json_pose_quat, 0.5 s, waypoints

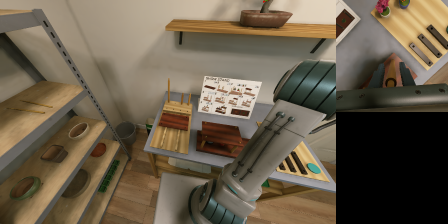R 457 -373 206, 20 -19 -96, -69 -72 0, 32. Base. Camera 3 162 720, 68 10 -73, 15 -99 0
{"arm": {"position": [0.457, -0.373, 0.206], "rotation": [0.051, 0.920, -0.368, 0.127], "gripper": 0.032}, "base": [0.000, 0.000, 0.000]}

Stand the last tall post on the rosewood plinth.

{"arm": {"position": [0.457, -0.372, 0.208], "rotation": [0.049, 0.920, -0.369, 0.124]}}
